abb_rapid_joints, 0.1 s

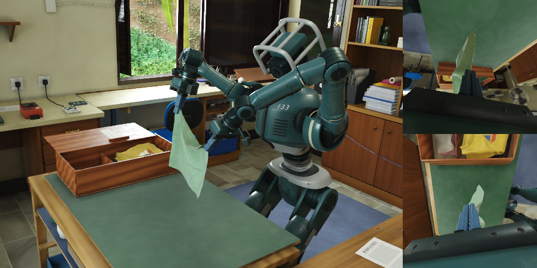R joints 132 39 -103 102 109 -95 -45, 449 -171 353, 26 -8 -96, -93 -28 -23, 2. L joints 152 20 -147 114 -8 24 118, 442 28 268, 24 -55 -80, 97 14 19, 2. Torso joints 348. Base. Camera 1230 1089 764, -55 -77 -32, -82 57 3
T_ROB_R: MoveAbsJ [132.3,38.7,-102.5,102.0,109.0,-94.6,-45.1], vmax, fine, tool0;
T_ROB_R: g_MoveTo 1.7;
T_ROB_L: MoveAbsJ [151.6,19.8,-146.8,113.8,-8.0,24.1,118.0], vmax, fine, tool0;
T_ROB_L: g_MoveTo 1.8;
Set_torso [348.4];
Set_base [0.0,0.0,0.0];

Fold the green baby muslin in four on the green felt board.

T_ROB_R: MoveAbsJ [130.7,41.7,-101.3,105.9,108.7,-91.6,-37.5], vmax, fine, tool0;
T_ROB_R: g_MoveTo 0.0;
T_ROB_L: MoveAbsJ [154.7,17.8,-146.9,115.5,-16.2,25.1,127.0], vmax, fine, tool0;
T_ROB_L: g_MoveTo 4.6;
Set_base [0.0,-0.2,0.0];
